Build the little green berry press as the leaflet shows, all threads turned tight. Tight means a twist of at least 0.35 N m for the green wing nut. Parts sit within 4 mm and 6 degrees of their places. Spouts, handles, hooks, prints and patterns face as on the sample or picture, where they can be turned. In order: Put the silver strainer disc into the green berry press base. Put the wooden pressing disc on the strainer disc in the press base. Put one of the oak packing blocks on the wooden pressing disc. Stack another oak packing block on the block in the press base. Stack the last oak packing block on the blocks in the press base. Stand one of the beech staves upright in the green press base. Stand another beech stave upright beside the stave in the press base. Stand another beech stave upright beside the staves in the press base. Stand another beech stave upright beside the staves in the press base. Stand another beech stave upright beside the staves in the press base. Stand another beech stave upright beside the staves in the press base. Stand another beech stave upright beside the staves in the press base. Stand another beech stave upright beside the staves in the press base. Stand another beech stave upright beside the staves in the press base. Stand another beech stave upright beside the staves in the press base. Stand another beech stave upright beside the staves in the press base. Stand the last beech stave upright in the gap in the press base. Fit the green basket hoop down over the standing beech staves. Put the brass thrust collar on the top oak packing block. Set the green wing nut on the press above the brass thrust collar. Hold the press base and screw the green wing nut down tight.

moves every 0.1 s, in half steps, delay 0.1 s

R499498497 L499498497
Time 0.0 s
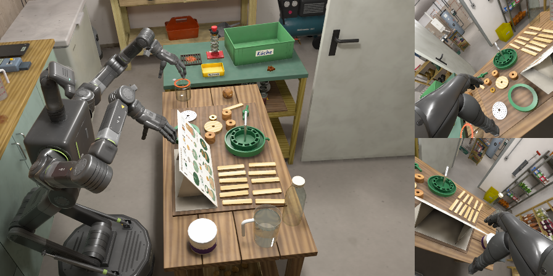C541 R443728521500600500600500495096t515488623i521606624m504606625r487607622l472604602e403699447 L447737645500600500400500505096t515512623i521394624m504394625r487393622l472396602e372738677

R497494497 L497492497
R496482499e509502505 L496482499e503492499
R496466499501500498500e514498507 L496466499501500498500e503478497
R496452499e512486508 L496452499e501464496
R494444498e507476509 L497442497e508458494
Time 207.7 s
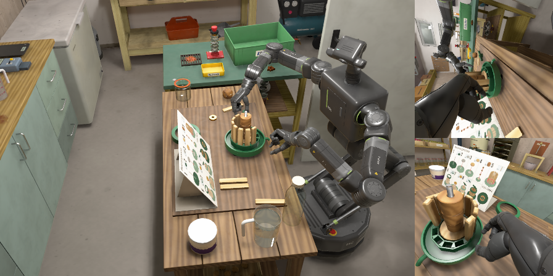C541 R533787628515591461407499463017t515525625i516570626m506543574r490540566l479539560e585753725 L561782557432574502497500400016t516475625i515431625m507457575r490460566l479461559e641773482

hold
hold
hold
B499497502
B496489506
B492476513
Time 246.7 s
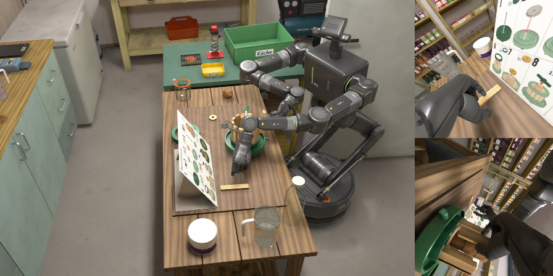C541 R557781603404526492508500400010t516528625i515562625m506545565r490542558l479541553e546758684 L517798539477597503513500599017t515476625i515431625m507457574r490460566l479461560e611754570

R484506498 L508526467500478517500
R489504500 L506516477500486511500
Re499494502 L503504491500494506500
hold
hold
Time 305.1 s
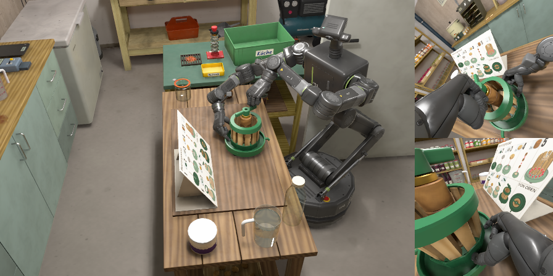C541 R519805610561571464450500413042t517508625i516586625m506543572r490541564l479540558e545778713 L545760609495600497582506557000t521456580i516448626m506457575r490459567l478461560e617731565

L513500464
L506498477i501505498
L502498488
hold
hold
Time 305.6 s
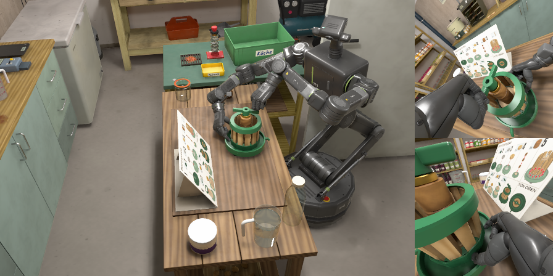C541 R519805610561571464450500413042t517508625i516586625m506543572r490541564l479540558e545778713 L548760601496600497582505557000t521456580i518455623m506457575r490459567l478461560e622732560

Li499498501
hold
Li499498501
L501500498
Li499498501
Li499497501
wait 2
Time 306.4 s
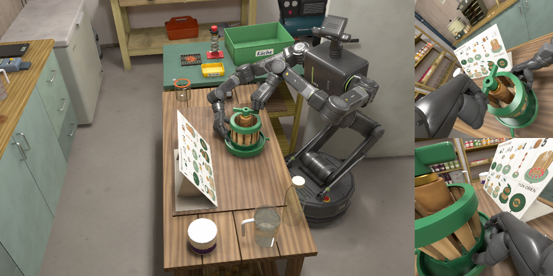C541 R519805610561571464450500413042t517508625i516586625m506543572r490541564l479540558e545778713 L548760601496600497582505557000t521456580i518454624m506457575r490459567l478461560e622733560

L498500487i499496501
L497500473
L492500463
L489498464
L486498467e509498493
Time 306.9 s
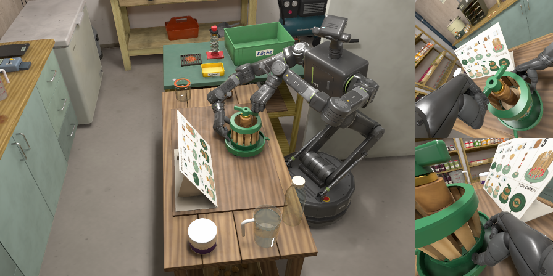C541 R519805610561571464450500413042t517507625i516586625m506543572r490541564l479540558e545778713 L547760597496600497582505557000t521456580i518454624m506457575r490459567l478461560e624733558

L482498472i499495502
L489498483
hold
Li499496501
Li499497501
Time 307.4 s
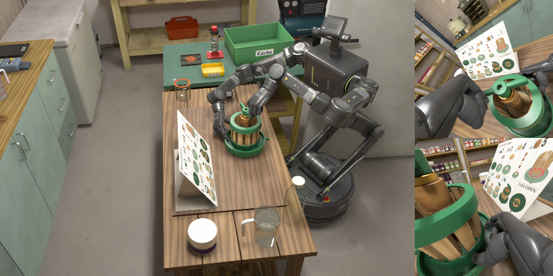C541 R519805610561571464450500413042t517507625i515586625m506543572r490541564l479540558e545778713 L544760591496600497582505557000t521456580i517451625m506457575r490459567l478461560e625733557

Li499498501
L495500496
L486498491i499498500
L477498488i499499500
L475498487
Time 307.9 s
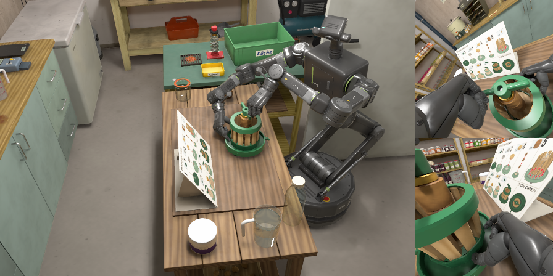C541 R519805610561571464450500413042t517507625i515586625m506543572r490541564l479540558e545778713 L542760591496600497582505557000t521456580i517451625m506457575r490459567l478461560e624733558

L472500490
L473498492
L478498496i499500500
L490498499
hold
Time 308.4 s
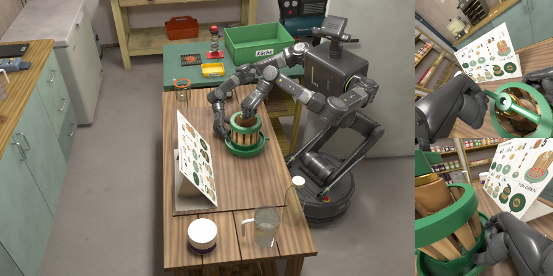C541 R519805610561571464450500413042t517507625i515586625m506543572r490541564l479540558e545778713 L536760588496600497582505557000t521456580i517451625m506457575r490459567l478461560e621734560

hold
Li500499500
hold
L493498502i499500500
L480498503i499499501
L469498508
L467498514i500502499
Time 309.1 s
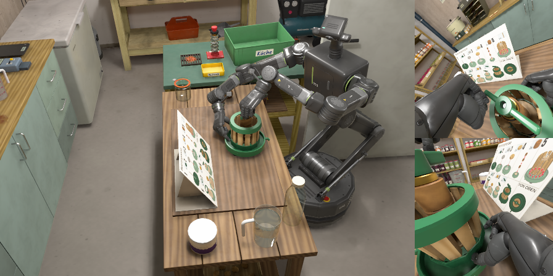C541 R519805610561571464450500413042t517507625i515586625m506543572r490541564l479540558e545778713 L534760589496600497582505557000t521456580i517452624m506457575r490459567l478461560e620734562

L470498519i500501499
L473498522
L481498519
L492498512
hold
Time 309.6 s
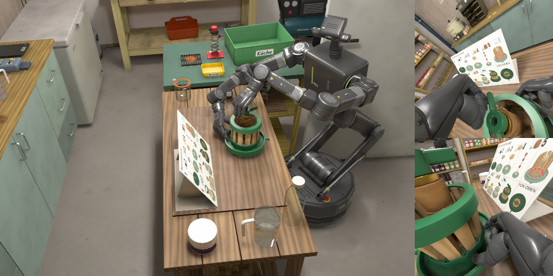C541 R519805610561571464450500413042t517507625i515586625m506543572r490541564l479540558e545778713 L526760593496600497582505557000t521457580i518455623m506457575r490459567l478461560e614733568

hold
hold
L493498513i499497501
L486498527
L485496537i499496501e481492529
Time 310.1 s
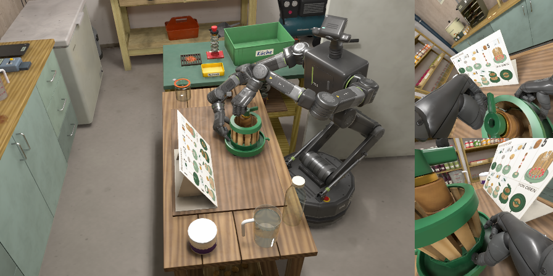C541 R519805610561571464450500414042t517507625i515586625m506543572r490541564l479540558e545778713 L525760594496600497582505557000t521457580i518454624m506457575r490459567l478461560e614733569

L490496539i499496501e484492526
L497498539i499496501e485492524
L502500537i499496501
L504498525i499496501
hold
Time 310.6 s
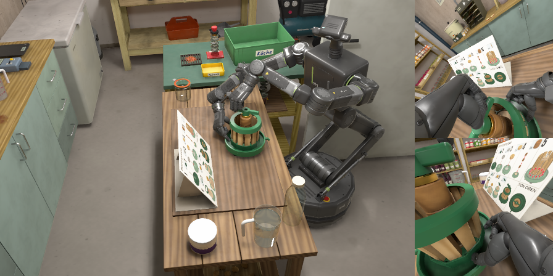C541 R519805610561571464450500413042t517507625i515586625m506543572r490541564l479540558e545778713 L523760603496600497582505557000t521456580i517451625m506457575r490459567l478461560e610732575

hold
hold
L504500512
L508500520
L510498525
L513498524i500501500
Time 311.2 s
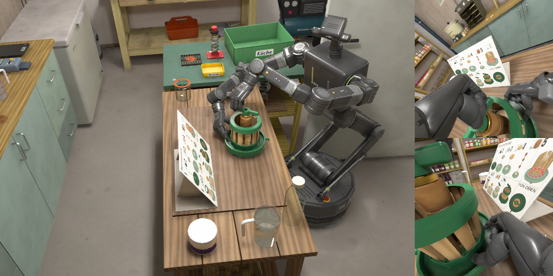C541 R519805610561571464450500414042t517507625i515586625m506543572r490541564l479540558e545778713 L524760605496600497582505557000t521456580i517449625m506457575r490459567l478461560e610731576

L515500524
L515500522i500504499
Li501505499
Li501507498
L504500506i501508498
